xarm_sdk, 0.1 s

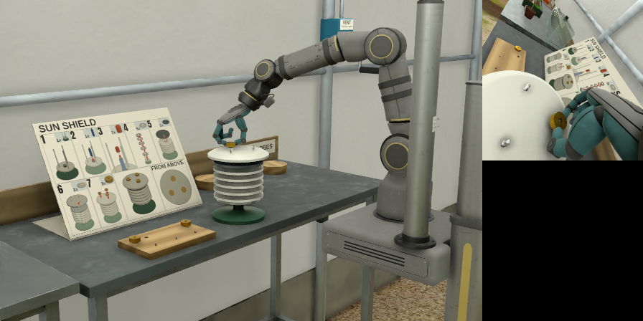R 469 201 1026, -1 -1 -100, 64 76 -1, 10, tips 14 23 90, 15 54 91, 6 37 58. Base. Camera -687 1350 1355, 68 -70 -22, -72 -70 0
arm.set_servo_cartesian([469.4, 200.6, 1025.6, -179.5, 0.0, 139.8])
arm.set_gripper_position(109)
arm.move_thumb(13.6, 22.7, 90.2)
arm.move_index(14.6, 54.4, 91.1)
arm.move_middle(5.5, 36.8, 57.8)
base.move(0.0, 0.0, 0.0)

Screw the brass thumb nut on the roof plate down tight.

arm.set_servo_cartesian([468.5, 200.2, 1025.6, -179.9, 0.0, 115.1])
arm.set_gripper_position(0)
arm.move_thumb(14.4, 27.3, 88.4)
arm.move_index(15.7, 46.9, 88.5)
arm.move_middle(5.5, 36.8, 56.2)
base.move(0.1, -0.1, 0.0)
